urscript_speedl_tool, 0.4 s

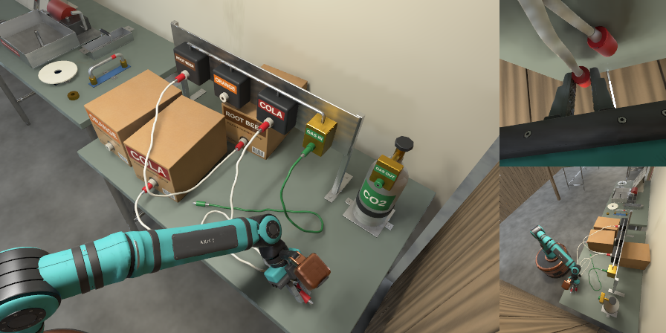R 157 995 348, 52 67 -53, 71 0 71, 21. Base. Camera 1800, 1 78 63, 100 -1 0

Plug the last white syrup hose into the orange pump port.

speedl(in_tool([-0.041, 0.010, -0.220, -0.29, -0.05, -0.20]), a=5)
rq_move(255)
set_base([0.000, 0.000, 0.000])
